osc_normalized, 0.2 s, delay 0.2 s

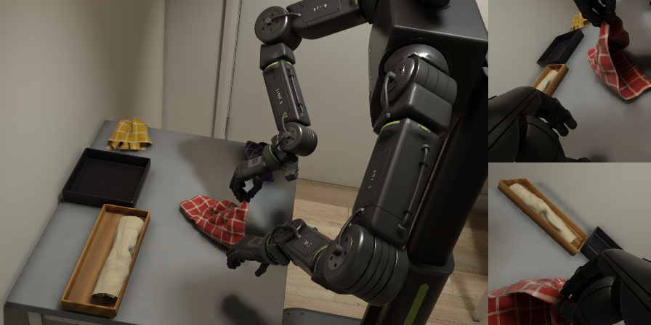R 337 15 130, 1 6 -100, 100 9 1, 0, tips 14 37 102, 18 48 104, 3 49 104, -11 45 102, -23 46 92. L 298 206 108, 4 -6 -100, -87 49 -6, 34, tips 13 -16 104, 18 -62 105, 3 -63 105, -11 -64 102, -23 -65 92. Base. Camera 286 1093 1111, 5 -78 -63, -98 -14 11

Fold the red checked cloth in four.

[0.029, 0.039, 0.127, -0.007, 0.003, -0.027, 1.00, 0.000, 0.000, 0.000, 0.000, 0.000, 0.000, 0.000, 0.000, 0.000, 0.000, 0.000, 0.000, 0.000, 0.000, 0.000, -0.002, -0.002, 0.001, 0.000, 0.000, 0.000, 0.15, 0.000, 0.000, 0.000, 0.000, 0.000, 0.000, 0.000, 0.000, 0.000, 0.000, 0.000, 0.000, 0.000, 0.000, 0.000, 0.000, 0.000, 0.000]
